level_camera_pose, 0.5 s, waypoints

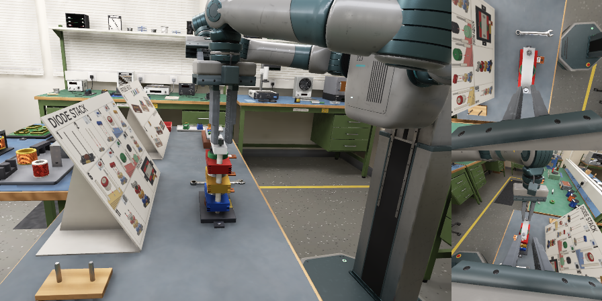R -41 51 837, 12 64 -76, -99 0 -16, 29. L -2 164 645, 0 100 0, 94 0 35, 22. Camera 365, 1 29 96, 100 -5 0
R490513459512564424401500484029 L500541411500600500594500535022

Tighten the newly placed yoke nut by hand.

L499541411500600500502500600022
